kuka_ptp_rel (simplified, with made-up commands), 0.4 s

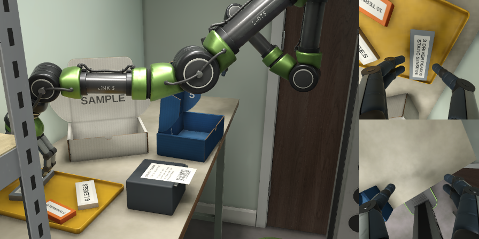R joints 7 -6 139 34 -106 121, 422 -213 965, 17 -12 -98, -41 -91 4, 100, tips 0 -59 145, 12 58 147, -12 57 147. L joints 25 42 51 11 -55 162, 711 502 856, -1 0 -100, 98 20 -1, 55, tips 0 36 145, 12 -36 146, -12 -37 146. Torso joints 616. Base. Camera 94 1165 1279, 30 -89 -33, -95 -32 0

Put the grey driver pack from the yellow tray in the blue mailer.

R: GRIP(99.9)
L: PTP_REL {A1 0.01, A2 1.13, A3 -6.74, A4 0.98, A5 5.47, A6 -1.53}
L: GRIP(64.2)
